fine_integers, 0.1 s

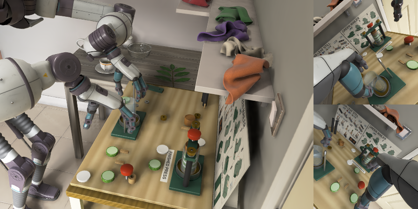R 640 -237 228, 0 0 -100, 96 28 0, 119, tips 21 -14 152, 30 130 154, 6 130 154. L 622 37 173, 4 3 -100, -99 15 -4, 63, tips 21 -16 153, 34 -100 155, 9 -99 155. Base. Camera 936 -907 841, -16 80 -58, 97 24 6
63969,-23665,22810,-18857,-25100,24,11900,2137,-1365,15189,2993,12967,15357,575,13034,15448,62167,3718,17307,-20155,23369,-52,6261,2130,-1638,15336,3385,-9963,15484,920,-9914,15477,0,0,0

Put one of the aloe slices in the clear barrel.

63924,-23610,22827,-18862,-25104,30,11900,2124,-1353,15192,2996,12954,15362,572,13023,15453,62234,7510,18481,-20070,23446,-32,6285,2124,-1662,15336,3341,-9994,15486,918,-9897,15476,-8,4,2
